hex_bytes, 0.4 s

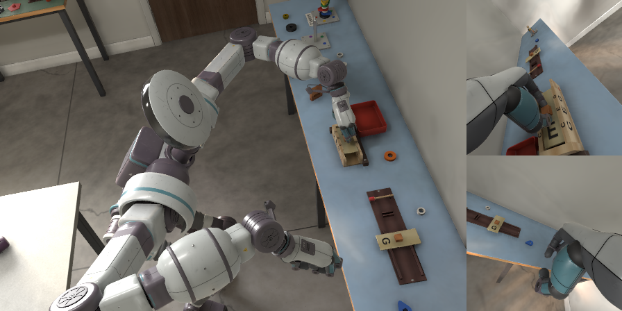R 27 1220 603, 0 100 0, 98 0 -18, 15, tips 24 33 133, 26 83 136, 8 54 93. L 209 1441 1259, 15 99 -2, -22 5 97, 8, tips 22 -38 153, 24 -77 155, 9 -55 79. Base. Camera 1510, -12 76 64, 99 16 0

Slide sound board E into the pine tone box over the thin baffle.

800800800800800800DED8008008008008008008008008007F481C802800800800FFF7F980C8077FF7E6806800800800800800800
